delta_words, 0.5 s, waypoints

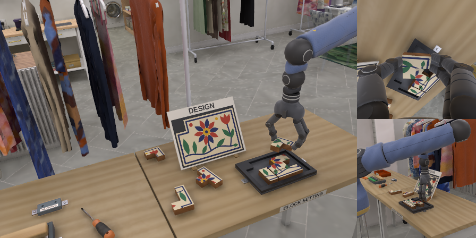R 373 675 1009, -2 100 1, 78 2 -63, 66, tips 0 -44 176, 15 44 178, -15 44 178. Base. Camera 764, -4 48 88, 100 8 0

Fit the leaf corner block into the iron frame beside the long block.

R right 36 down 14 near 74 tipnear 1 cw 28 close 15t500510499i500490499m500491499 B500500500
